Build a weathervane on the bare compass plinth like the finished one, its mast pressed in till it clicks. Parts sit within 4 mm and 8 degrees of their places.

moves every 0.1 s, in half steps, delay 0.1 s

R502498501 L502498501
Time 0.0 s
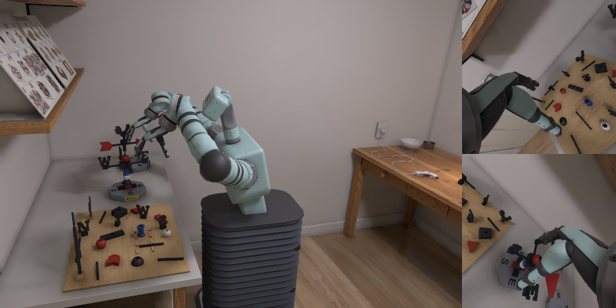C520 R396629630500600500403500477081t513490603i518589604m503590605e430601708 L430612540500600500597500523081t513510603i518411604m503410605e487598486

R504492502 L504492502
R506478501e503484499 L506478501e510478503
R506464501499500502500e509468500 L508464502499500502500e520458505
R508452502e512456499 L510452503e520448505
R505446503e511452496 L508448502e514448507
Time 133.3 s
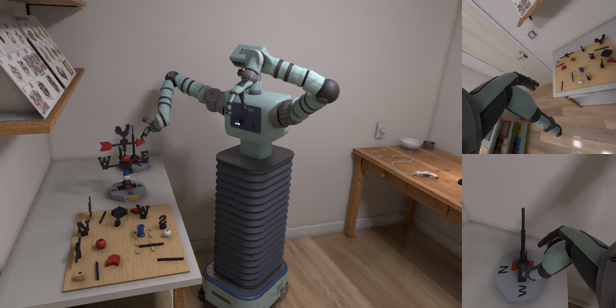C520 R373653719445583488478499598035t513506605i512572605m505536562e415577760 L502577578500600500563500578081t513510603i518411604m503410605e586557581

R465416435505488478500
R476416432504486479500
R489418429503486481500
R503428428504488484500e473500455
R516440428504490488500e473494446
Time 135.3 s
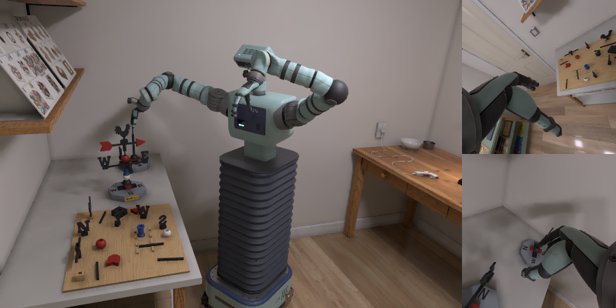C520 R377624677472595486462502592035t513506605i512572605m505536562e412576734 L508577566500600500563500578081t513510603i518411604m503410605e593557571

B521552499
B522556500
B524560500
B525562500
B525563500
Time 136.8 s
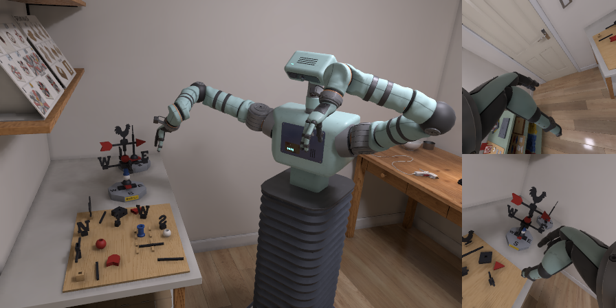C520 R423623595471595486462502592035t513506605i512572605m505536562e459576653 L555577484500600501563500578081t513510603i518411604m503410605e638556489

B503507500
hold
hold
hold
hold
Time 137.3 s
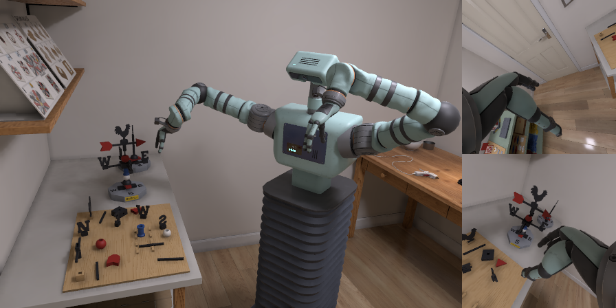C520 R424624594472595486462502592035t513506605i512572605m505536562e461576649 L555577482500600500563500578081t513510603i518411604m503410605e640556485

hold
hold
hold
hold
R510496485500498500500t499501500i500498500
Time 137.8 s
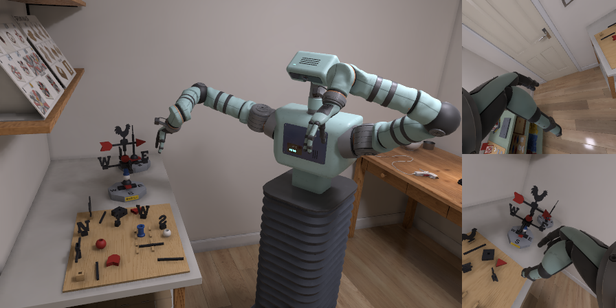C520 R424624593472595486462502592035t513506605i512572605m505536562e461576649 L555577482500600500563500578081t513510603i518411604m503410605e640556485

R520494461501496498500
R529500434501494498500t500505500i501494500m500500499
R535508413500494500500t500499500i500499500m499500500
R536526406498494504500t500504500i500496500m500500499
R536542411496494507500t500501500i500501500m500500501
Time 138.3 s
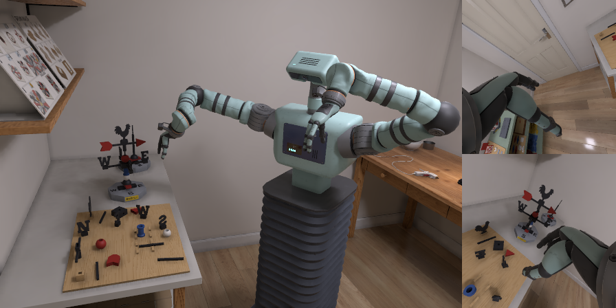C520 R430626577473595486458502591032t513508605i513568605m505536562e457577637 L555577482500600500563500578081t513510603i518411604m503410605e640556485

R531560421495496509500
R527574433495496511500
R522586448493498514500
R517594457492498516500
R514602467492498516500
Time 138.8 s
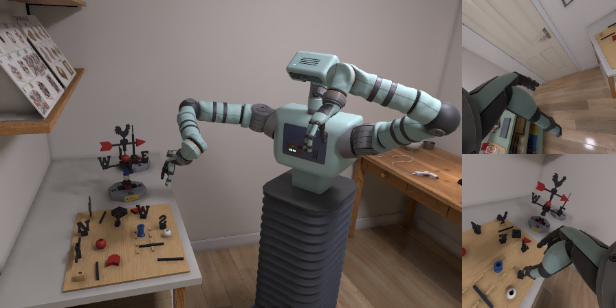C520 R437646557463591481455500589030t513510605i513569605m505536563e454587616 L555577482500600500563500578081t513510603i518411604m503410605e640556485

R512604477493500514500
R507600486495500509500
R505592494
R504574497
R502558501
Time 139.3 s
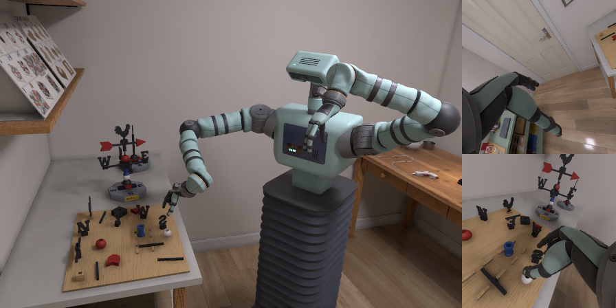C520 R439673552456587478455499589030t513510605i513569605m505536563e456607606 L555577482500600500563500578081t513510603i518411604m503410605e640556485

R502546501
R502536501
R501518503
hold
hold
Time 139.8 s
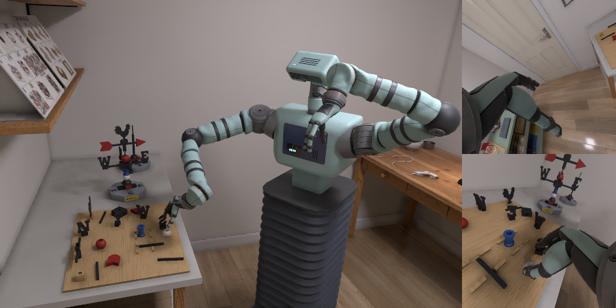C520 R439683551456587478455500589030t513510605i513569605m505536563e458616605 L555577482500600500563500578081t513510603i518411604m503410605e640556485

hold
Rt500499500i500501500
R502498501499500502500t500495500i501506501m500501509
Rt500489500i503512501m499511528
Rt500484499i504517499m498537540
Rt500486499i504512499m499549533
Rt500489499m499544516
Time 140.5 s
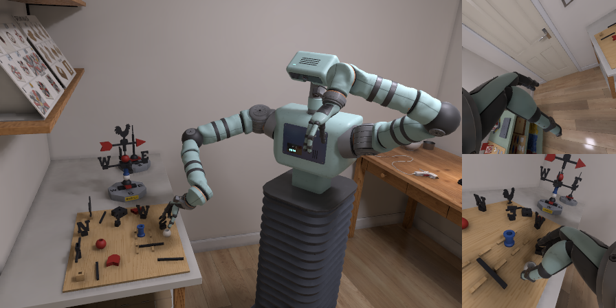C520 R439684551455586477455500589059t513498605i516583606m504555598e458616605 L555577482500600500563500578081t513510603i518411604m503410605e640556485

Ri501504499m500520504
Rm500510499
Rm500504499
Rt500505501i500494501m500497499
Rt500511501i500488501m500489500
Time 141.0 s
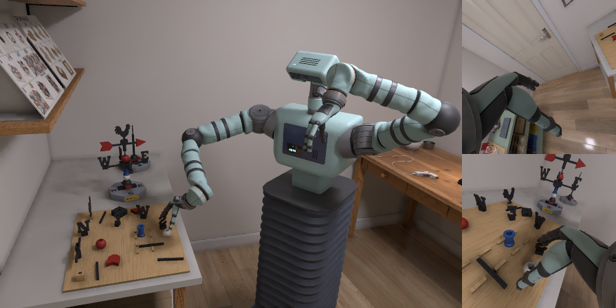C520 R439683551455586477455500589081t513490603i517589604m503588606e458616605 L555577482500600500563500578081t513510603i518411604m503410605e640556485

Rt500515501i500488501m500488500
Rt500513500i500489500m500488500
Ri500495500m500493500
Ri500497500m500498500
Rt500503500m500498500
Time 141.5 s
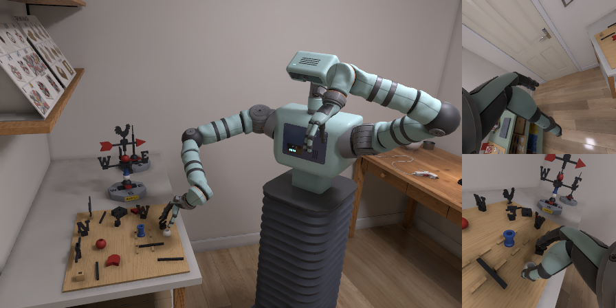C520 R439683551455586477455500589055t513506604i517573606m503574605e458616605 L555577482500600500563500578081t513510603i518411604m503410605e640556485

Ri500497500m500496500
Rt500502500
Ri500497500
Rt500505500i500499500
Rt500501500i500499500
R502502501
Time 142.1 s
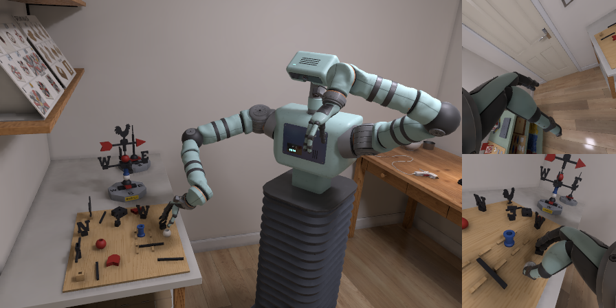C520 R439683551455586477455500589046t513511604i517570606m504570606e458616605 L555577482500600500563500578081t513510603i518411604m503410605e640556485

R500516500
R499526502
R501528503t500499500
R502528501
R502526501498498499500
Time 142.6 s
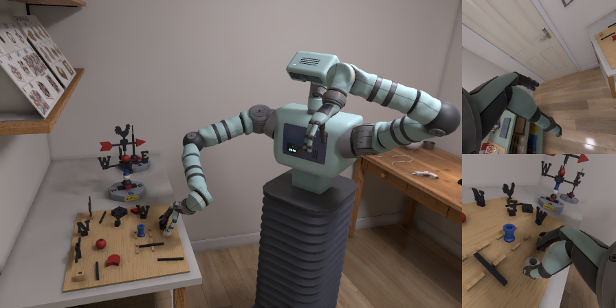C520 R438691551455587478455500589047t513510604i517569606m504570606e460621604 L555577482500600500563500578081t513510603i518411604m503410605e640556485

R501524503
R503522504500500500500
R502516501
hold
hold
